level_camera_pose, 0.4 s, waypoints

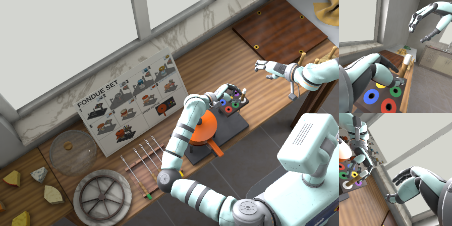R 292 1238 765, -28 89 35, -79 -42 44, 38, tips 12 14 104, 18 64 105, 3 65 106. L 213 1344 723, 87 49 -12, -18 8 -98, 10, tips 13 -23 105, 13 -55 105, 5 -37 62. Base. Camera 1558, -4 90 44, 100 5 0
R573810441472589535421458544038t500500500i500500500m500500500 L553836431587549488482508402010t500500500i500500500m500500500 B500500500

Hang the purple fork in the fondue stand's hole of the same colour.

Ri500501500 L535830424577563492478514403010
